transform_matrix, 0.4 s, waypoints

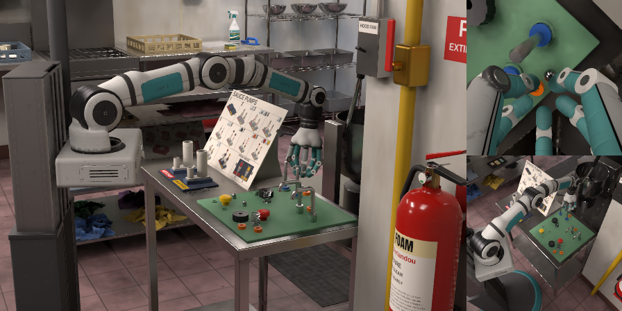R 682 325 78, -11 -11 -99, 99 9 -12, 26, tips 0 -22 146, 20 -6 146, 12 17 146, -13 17 146, -20 -6 147. Base. Camera 297 -1760 756, 7 96 -28, 100 -7 0
matrix: -0.102 0.988 -0.113 0.682 0.990 0.090 -0.109 0.325 -0.098 -0.123 -0.988 0.078; gripper: 0.026; thumb: 0.000 -0.022 0.146; index: 0.020 -0.006 0.146; middle: 0.012 0.017 0.146; ring: -0.013 0.017 0.146; little: -0.020 -0.006 0.147
base: 0.000 0.000 0.000

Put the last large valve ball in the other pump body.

matrix: -0.097 0.984 -0.149 0.682 0.995 0.091 -0.052 0.327 -0.037 -0.153 -0.987 0.033; gripper: 0.027; index: 0.019 -0.006 0.146; middle: 0.012 0.016 0.146; ring: -0.012 0.016 0.146
